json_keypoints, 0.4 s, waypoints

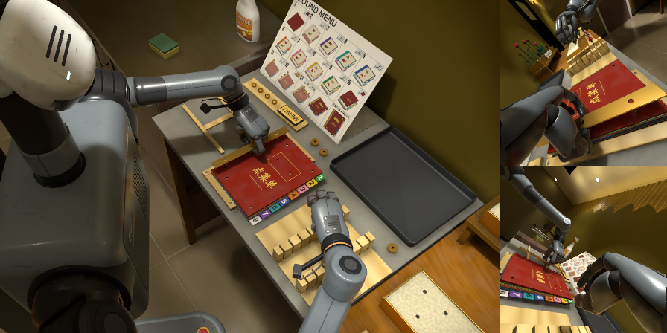R 482 134 149, 4 63 -77, 4 77 64, 12, tips 17 33 123, 25 61 125, 6 61 124, -14 61 121. L 374 424 57, 4 -4 -100, -65 76 -5, 9, tips 17 -28 108, 25 -62 109, 6 -45 63, -14 -43 56. Base. Camera 261 -396 1042, 8 61 -79, 99 -13 -1
{"right": {"points": [477.2, 58.0, 241.7, 481.4, 121.8, 138.9, 482.8, 146.4, 159.3], "thumb": [16.8, 32.6, 123.4], "index": [24.8, 61.2, 124.8], "middle": [5.6, 61.0, 124.4], "ring": [-13.9, 61.4, 120.8]}, "left": {"points": [368.8, 428.4, 176.4, 364.3, 435.1, 55.8, 383.2, 413.0, 57.4], "thumb": [17.1, -27.9, 107.7], "index": [25.3, -62.3, 109.3], "middle": [5.6, -44.9, 63.0], "ring": [-13.5, -42.6, 56.5]}, "base": [0.0, 0.0, 0.000]}

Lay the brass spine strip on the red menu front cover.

{"right": {"points": [477.3, 58.2, 241.8, 481.9, 121.9, 139.0, 483.2, 146.5, 159.2], "thumb": [16.8, 33.1, 123.3], "index": [24.6, 61.8, 124.7], "middle": [5.6, 59.3, 124.2], "ring": [-13.4, 60.7, 120.7]}, "left": {"points": [367.1, 428.6, 167.5, 367.2, 433.1, 47.1, 380.1, 417.9, 48.2], "thumb": [18.3, -32.6, 105.6], "index": [24.3, -55.5, 106.1], "middle": [5.6, -45.1, 63.9], "ring": [-13.4, -42.1, 56.8]}, "base": [-0.2, 0.0, 0.000]}
